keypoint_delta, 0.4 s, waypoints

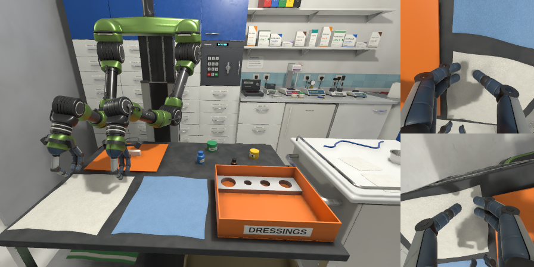R -476 395 560, 0 100 2, 17 -2 99, 21, tips 0 -19 144, 12 19 146, -12 19 146. L -282 395 549, 0 100 1, 3 1 -100, 22, tips 0 19 144, 12 -20 146, -12 -20 146. Base. Camera 1318, 0 39 92, 100 -1 0

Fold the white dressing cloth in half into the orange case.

R499530501500499496501499505t500498502i500500501m500500501 L499529501500500495501500504t500503502i500500501m500500501 B500500500
